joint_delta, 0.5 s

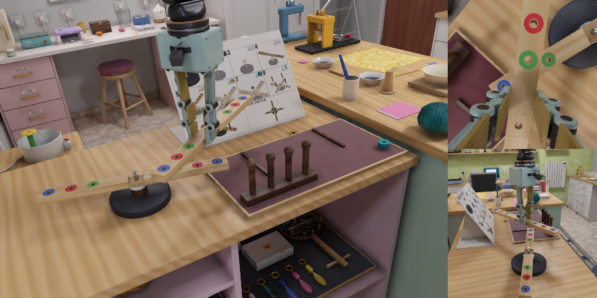R joints -12 43 94 0 43 -113, 844 177 146, 0 0 -100, 81 58 0, 35. Torso joints 147. Camera 69 482 555, 79 -37 -49, -46 -88 -8

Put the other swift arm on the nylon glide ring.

R436507473503520354492
